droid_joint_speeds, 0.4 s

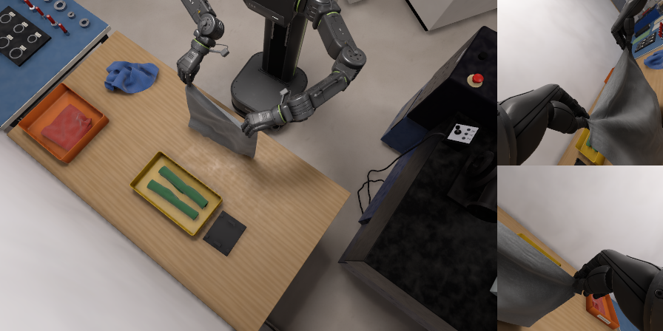R joints 124 13 -109 84 66 -71 85, 633 -1 1128, 35 -4 -94, 93 -11 35, 0, tips 14 40 104, 19 45 106, 4 38 105, -10 39 102, -23 40 92. L joints 102 52 -85 67 126 -50 -38, 666 262 1126, 33 -33 -89, -63 63 -46, 0, tips 11 -33 105, 18 -41 105, 4 -42 107, -10 -38 102, -23 -40 92. Torso joints 650. Base. Camera 1013 501 2095, -24 -16 -96, -55 84 0

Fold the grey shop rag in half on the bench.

[0.21, 0.00, -0.20, 0.38, 0.17, 0.03, 0.32, 1.00, 0.000, 0.000, 0.000, 0.000, 0.000, 0.000, 0.000, 0.000, 0.000, 0.000, 0.000, 0.000, 0.000, 0.000, 0.000, 0.02, 0.33, -0.10, 0.53, -0.13, 0.10, 0.22, 1.00, 0.000, 0.000, 0.000, 0.000, 0.000, 0.000, 0.000, 0.000, 0.000, 0.000, 0.000, 0.000, 0.000, 0.000, 0.000, 0.000, 0.000, 0.000, 0.000]
